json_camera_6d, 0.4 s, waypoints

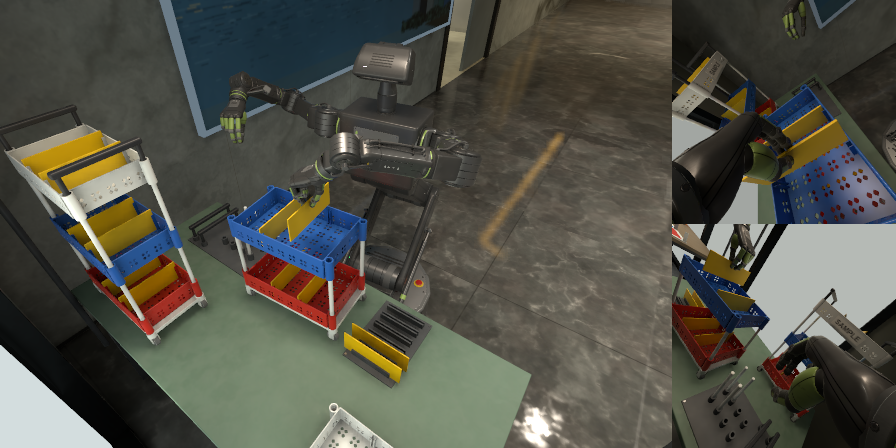R -342 -300 1300, 0 96 29, -8 29 -95, 25, tips 15 27 124, 24 67 125, 6 67 125, -10 41 66, -21 40 59. L -70 -58 973, -3 74 67, 86 36 -36, 0, tips 15 -39 124, 24 -53 125, 6 -53 125, -10 -43 56, -22 -42 51. Base. Camera 1002, -2 -76 -64
{"right": {"position": [-0.342, -0.300, 1.300], "rotation": [0.997, 0.026, -0.074, -0.078, 0.292, -0.953], "gripper": 0.025, "thumb": [0.015, 0.027, 0.124], "index": [0.024, 0.067, 0.125], "middle": [0.006, 0.067, 0.125], "ring": [-0.010, 0.041, 0.066], "little": [-0.021, 0.040, 0.059]}, "left": {"position": [-0.070, -0.058, 0.973], "rotation": [0.508, -0.565, 0.650, 0.861, 0.361, -0.358], "gripper": 0.000, "thumb": [0.015, -0.039, 0.124], "index": [0.024, -0.053, 0.125], "middle": [0.006, -0.053, 0.125], "ring": [-0.010, -0.043, 0.056], "little": [-0.022, -0.042, 0.051]}, "base": [0.000, 0.000, 0.000]}

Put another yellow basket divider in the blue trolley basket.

{"right": {"position": [-0.342, -0.300, 1.300], "rotation": [0.997, 0.026, -0.074, -0.078, 0.293, -0.953], "gripper": 0.025, "thumb": [0.015, 0.027, 0.124], "index": [0.024, 0.068, 0.125], "middle": [0.006, 0.068, 0.125], "ring": [-0.010, 0.041, 0.065], "little": [-0.021, 0.040, 0.059]}, "left": {"position": [-0.071, -0.055, 0.978], "rotation": [0.523, -0.520, 0.675, 0.850, 0.376, -0.369], "gripper": 0.001, "thumb": [0.016, -0.051, 0.119], "index": [0.022, -0.047, 0.122], "middle": [0.005, -0.047, 0.122], "ring": [-0.010, -0.043, 0.056], "little": [-0.021, -0.041, 0.051]}, "base": [0.000, 0.000, 0.000]}
